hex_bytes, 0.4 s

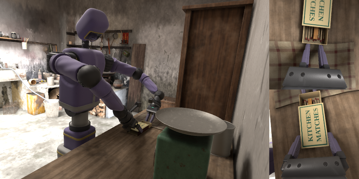R 24 367 797, 41 71 58, 81 0 -58, 66. L 107 371 916, -36 79 -50, -81 0 58, 20. Camera 396, 1 20 98, 100 -6 0

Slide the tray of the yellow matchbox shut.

80080080080080080016D93C7FC902800800800B4A
